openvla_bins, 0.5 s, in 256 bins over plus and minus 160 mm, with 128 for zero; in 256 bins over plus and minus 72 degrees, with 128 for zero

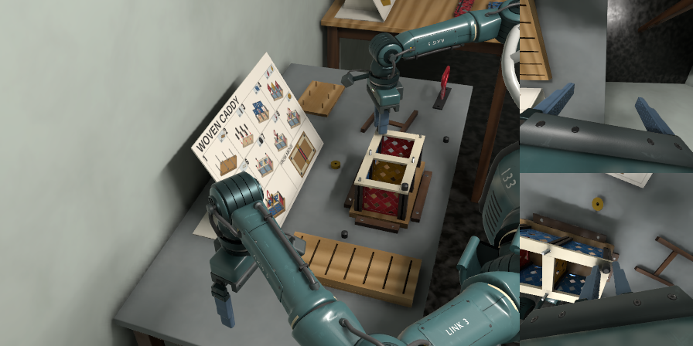R 300 -118 1422, 8 77 64, -14 -62 77, 23. L -17 195 931, 8 77 63, -55 56 -62, 110. Base. Camera 954, -8 -77 -63

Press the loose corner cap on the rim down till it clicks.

128 119 121 128 127 129 53 128 128 128 128 128 128 255 128 128 128
